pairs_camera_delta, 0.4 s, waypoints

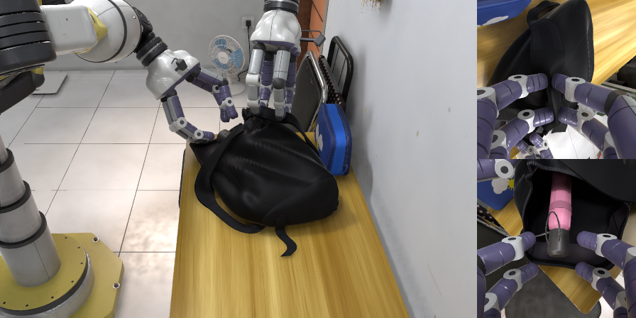R -63 -96 1227, 65 73 21, -66 68 -33, 66, tips 30 -46 235, 29 46 234, -29 46 235, -29 -46 235. L 74 -115 1079, -11 99 6, -28 2 -96, 2, tips 29 3 228, 29 -25 228, -29 -15 222, -29 13 224. Camera 741, 0 -79 -61

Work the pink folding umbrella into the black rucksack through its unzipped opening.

R: position x=+2 y=-1 z=+0 rotation rx=+0.0 ry=+0.3 rz=-0.3 grip=-27 thumb thumb_x=+0 thumb_y=+15 thumb_z=+0 index index_x=+0 index_y=-13 index_z=+0 middle middle_x=+0 middle_y=-13 middle_z=+0 ring ring_x=+0 ring_y=+13 ring_z=+0 | L: position x=+0 y=+0 z=+0 rotation rx=-0.1 ry=-0.1 rz=+0.0 grip=-2 thumb thumb_x=+0 thumb_y=-13 thumb_z=-7 index index_x=+0 index_y=+16 index_z=-6 middle middle_x=+0 middle_y=+14 middle_z=-7 ring ring_x=+0 ring_y=-15 ring_z=-7
